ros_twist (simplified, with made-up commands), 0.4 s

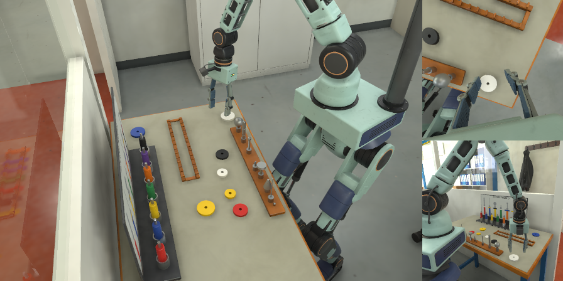R 233 -352 53, 13 3 -99, 25 -97 0, 67. Base. Camera 891 630 946, -39 -63 -67, -83 56 -4

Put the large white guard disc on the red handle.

twist: {linear: {x: -0.060, y: 0.034, z: -0.016}, angular: {x: -0.02, y: 0.02, z: 0.00}}
gripper: {position: 0.067}
cmd_vel: {linear: {x: 0.000, y: 0.000}, angular: {z: 0.000}}
